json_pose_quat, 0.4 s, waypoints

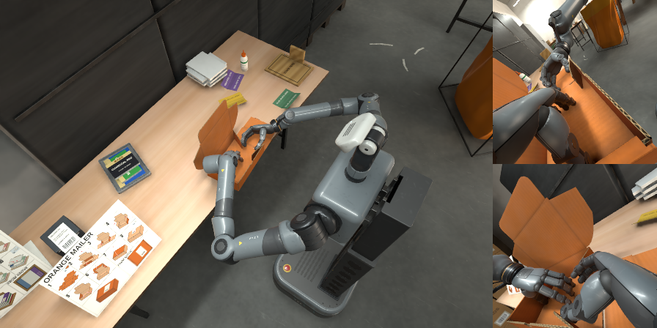R 531 -96 962, -10 96 -26, 99 9 -8, 52, tips 17 13 124, 27 81 125, 6 82 125, -16 82 121. L 539 32 916, 2 -3 -100, -9 100 -3, 96, tips 17 12 122, 29 -106 124, 6 -109 124, -18 -107 121. Base. Camera 10 598 2237, 32 -40 -86, -82 -57 -4
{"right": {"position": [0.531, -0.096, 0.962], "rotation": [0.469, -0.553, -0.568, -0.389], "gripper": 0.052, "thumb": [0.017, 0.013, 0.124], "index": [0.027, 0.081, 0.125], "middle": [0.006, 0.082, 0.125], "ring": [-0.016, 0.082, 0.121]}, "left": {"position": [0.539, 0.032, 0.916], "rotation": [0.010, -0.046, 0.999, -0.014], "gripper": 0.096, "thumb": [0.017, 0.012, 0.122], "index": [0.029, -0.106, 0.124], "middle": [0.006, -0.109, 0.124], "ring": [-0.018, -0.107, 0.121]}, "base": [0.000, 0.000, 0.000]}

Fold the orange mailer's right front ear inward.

{"right": {"position": [0.532, -0.150, 0.958], "rotation": [0.479, -0.556, -0.513, -0.445], "gripper": 0.030, "thumb": [0.017, 0.028, 0.122], "index": [0.025, 0.071, 0.124], "middle": [0.006, 0.076, 0.124], "ring": [-0.016, 0.079, 0.121]}, "left": {"position": [0.537, 0.032, 0.905], "rotation": [0.003, -0.044, 0.999, -0.010], "gripper": 0.088, "thumb": [0.017, 0.008, 0.123], "middle": [0.006, -0.100, 0.126]}}
